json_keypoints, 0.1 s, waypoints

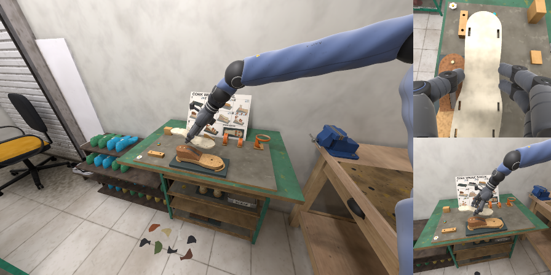R 757 -41 134, 27 49 -83, 89 -45 3, 54, tips 0 -39 176, 15 34 178, -15 39 178. Base. Head -9 30. Camera 145 -20 474, 85 -14 -50, -16 -99 0
{"arm": {"points": [724.6, -99.3, 234.0, 723.8, -24.5, 133.2, 789.6, -57.4, 135.1], "thumb": [0.0, -39.5, 176.2], "index": [15.2, 34.0, 178.1], "middle": [-15.2, 39.1, 177.8]}, "base": [0.0, 0.0, 0.000], "head": [-0.164, 0.519]}

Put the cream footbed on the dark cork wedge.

{"arm": {"points": [673.5, -117.2, 220.0, 676.5, -45.0, 119.8, 729.4, -70.3, 120.4], "thumb": [0.0, -17.6, 171.0], "index": [15.2, 16.5, 174.0], "middle": [-15.2, 21.7, 174.5]}, "base": [-0.4, -0.2, 0.000], "head": [-0.162, 0.521]}
